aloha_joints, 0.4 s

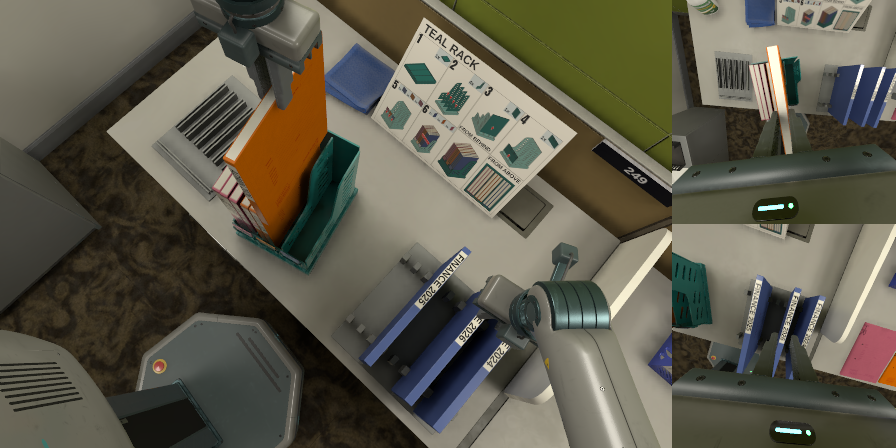R joints 107 40 -123 96 -80 64 35, 649 -266 362, 5 2 -100, 27 -96 -1, 24. L joints 111 37 -90 105 -70 98 -89, 560 167 598, 0 0 -100, 36 -93 0, 18. Torso joints 905. Camera 413 -141 1139, 17 21 -96, 77 -63 0
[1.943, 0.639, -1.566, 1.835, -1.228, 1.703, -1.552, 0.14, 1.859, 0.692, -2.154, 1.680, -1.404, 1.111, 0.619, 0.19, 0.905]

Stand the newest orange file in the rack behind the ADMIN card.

[1.946, 0.639, -1.565, 1.836, -1.226, 1.705, -1.551, 0.00, 1.649, 0.559, -2.149, 1.160, -1.189, 1.322, 0.347, 0.19, 0.905]
